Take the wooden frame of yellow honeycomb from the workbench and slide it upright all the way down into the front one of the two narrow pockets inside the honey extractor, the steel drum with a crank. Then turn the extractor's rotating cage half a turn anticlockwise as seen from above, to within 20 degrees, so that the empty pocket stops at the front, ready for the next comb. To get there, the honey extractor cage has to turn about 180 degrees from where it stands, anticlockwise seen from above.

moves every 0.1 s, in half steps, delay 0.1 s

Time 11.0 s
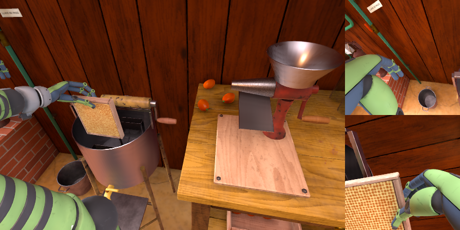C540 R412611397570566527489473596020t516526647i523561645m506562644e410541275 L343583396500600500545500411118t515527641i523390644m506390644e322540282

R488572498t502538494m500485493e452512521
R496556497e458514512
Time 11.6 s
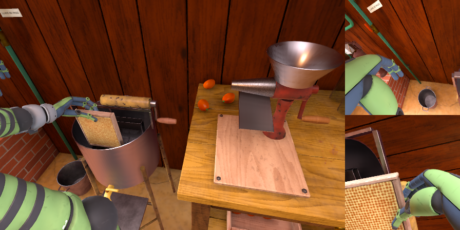C540 R410625397570566527489473596020t516527647i523561645m506562644e400544280 L343583396500600500545500411118t515527641i523390644m506390644e322541282

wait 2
R500496498
hold
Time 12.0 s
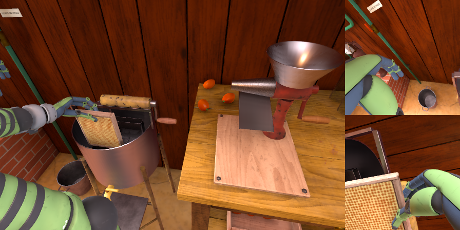C540 R410625397570566527489473596020t516527647i523561645m506562644e400544280 L343583396500600500545500411118t515527641i523390644m506390644e322541282

R502496498
hold
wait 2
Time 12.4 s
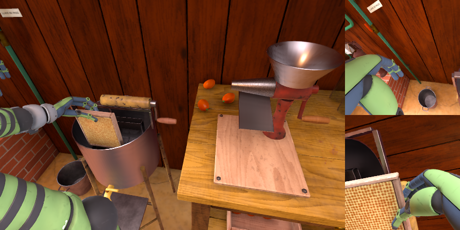C540 R410625397570566527489473596020t516527647i523561645m506562644e400544280 L343583396500600500545500411118t515527641i523390644m506390644e322541282

R500506498
R502516500
